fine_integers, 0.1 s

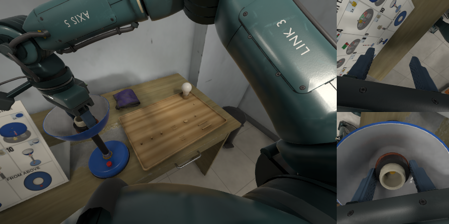R 408 99 226, 0 0 -100, 77 64 0, 57. L 381 361 300, 1 0 -100, -86 -52 -1, 64. Base. Head -22 45. Camera 105 -30 500, 66 -26 -71, -37 -93 0
40756,9920,22568,13277,28416,-27,5745,38051,36057,30018,-27316,15381,-153,6384,0,0,0,-3798,7839

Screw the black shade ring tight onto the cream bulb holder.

40776,9891,22562,13340,28388,-17,6435,38073,36051,30040,-27317,15381,-154,6384,3,4,1,-3795,7840
